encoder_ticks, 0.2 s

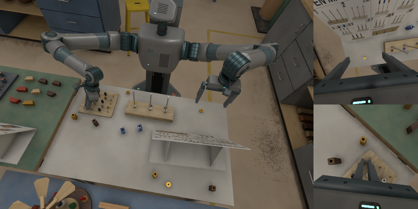R joints 117 56 -107 124 -94 98 118, 542 -369 862, 23 -32 -92, -81 -58 0, 14. L joints 139 46 -108 94 -55 106 -132, 524 307 1087, 0 0 -100, 0 -100 0, 128. Torso joints 483. Base. Camera 996 61 1756, -52 -2 -85, -15 99 7
3382,2689,834,3457,973,3167,3395,14,3632,2570,824,3118,1420,3259,545,128,483,0,0,2048

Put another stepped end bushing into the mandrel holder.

3440,2666,859,3456,1038,3188,3351,0,3632,2570,824,3117,1420,3259,545,128,483,0,0,2048
